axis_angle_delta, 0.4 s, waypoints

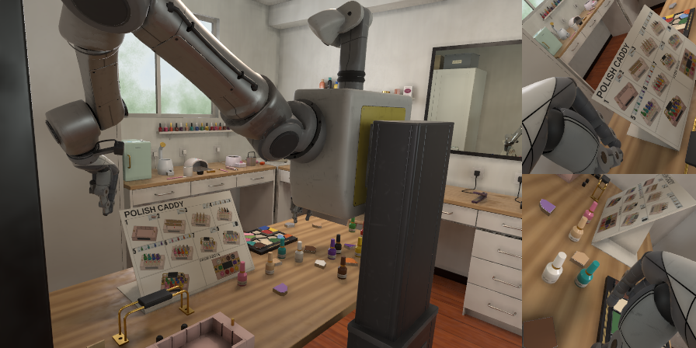R 442 -349 127, 2 2 -100, 20 98 3, 31, tips 13 18 134, 16 84 135, 7 47 81, -11 43 72. L 405 451 331, 2 -2 -100, -75 66 -3, 0, tips 17 -41 133, 20 -54 135, 7 -47 74, -11 -44 65. Base. Camera -406 760 579, 69 -70 -19, -71 -71 3

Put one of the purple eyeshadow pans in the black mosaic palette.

right position: -3.9 -4.8 0.0; rotation: 0.00 0.02 1.00 30.8; gripper: 3.1; thumb: 0.0 0.0 0.0; index: 0.0 0.0 0.0; middle: 0.0 0.0 -0.2; ring: 0.0 0.0 0.0
left position: 0.0 0.0 0.0; rotation: 0.21 0.89 -0.40 0.4; thumb: 0.1 -0.3 -0.1; index: 0.0 -0.3 0.0; middle: 0.0 0.0 0.0; ring: 0.0 0.0 0.0
base: 0.0 0.0 0.0
